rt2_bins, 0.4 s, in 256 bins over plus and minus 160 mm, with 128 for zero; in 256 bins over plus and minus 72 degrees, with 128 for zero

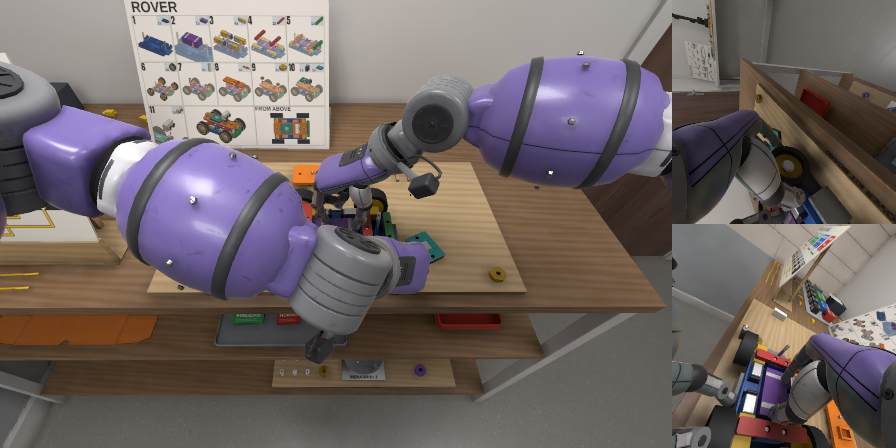R 503 -6 879, 1 1 -100, 25 97 1, 22, tips 14 21 126, 15 72 127, 7 44 75, -10 40 66. L 438 -64 858, 71 19 -68, -1 97 26, 39, tips 18 -11 125, 15 -85 125, 7 -45 63, -10 -43 56. Base. Head 0 50. Camera 179 0 1254, 64 0 -77, 0 -100 0

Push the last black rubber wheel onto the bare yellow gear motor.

0 128 128 143 128 128 128 217 129 134 127 128 127 128 128 128 128 128 128 128 128 128 128 128 128 128 129 126 133 128 128 126 128 128 129 136 128 130 135 128 128 128 128 128
